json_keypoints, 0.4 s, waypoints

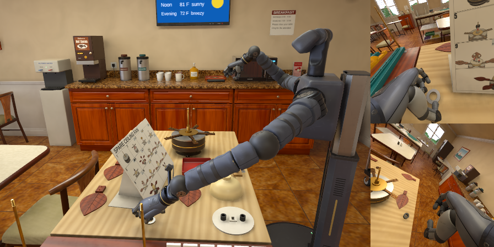R 520 -369 1174, 17 0 -98, 98 0 17, 16, tips 18 25 107, 17 69 108, 7 44 74, -10 40 66, -22 39 60. L 600 604 785, 25 -34 -91, -81 -59 0, 32, tips 16 -14 109, 16 -79 109, 6 -44 74, -10 -41 66, -22 -39 59. Base. Camera 148 1316 1437, 36 -88 -32, -92 -38 -1
{"right": {"points": [499.2, -368.7, 1292.4, 502.0, -369.2, 1171.0, 537.9, -369.1, 1177.3], "thumb": [17.6, 25.1, 107.0], "index": [17.2, 69.2, 107.8], "middle": [6.6, 43.8, 73.7], "ring": [-9.9, 40.1, 65.8], "little": [-21.6, 39.1, 59.5]}, "left": {"points": [570.8, 643.9, 894.5, 579.2, 588.4, 785.3, 621.5, 619.0, 785.5], "thumb": [15.6, -14.3, 108.6], "index": [15.5, -79.2, 108.9], "middle": [6.4, -43.7, 74.1], "ring": [-9.7, -40.5, 66.1], "little": [-21.6, -39.4, 59.4]}, "base": [0.0, 0.0, 0.000]}

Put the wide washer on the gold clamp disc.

{"right": {"points": [499.3, -368.6, 1292.3, 502.1, -369.1, 1171.0, 538.1, -369.0, 1177.3], "thumb": [17.9, 24.4, 106.2], "index": [18.0, 69.5, 107.6], "middle": [6.6, 43.9, 73.3], "ring": [-9.9, 40.1, 66.0], "little": [-21.4, 39.1, 59.5]}, "left": {"points": [569.8, 644.6, 866.8, 578.1, 589.1, 757.5, 620.6, 619.8, 757.7], "thumb": [15.5, -14.1, 108.7], "index": [15.3, -79.1, 109.2], "middle": [5.7, -43.9, 74.2], "ring": [-9.7, -40.5, 66.3], "little": [-21.2, -39.5, 58.9]}, "base": [0.0, 0.0, 0.001]}
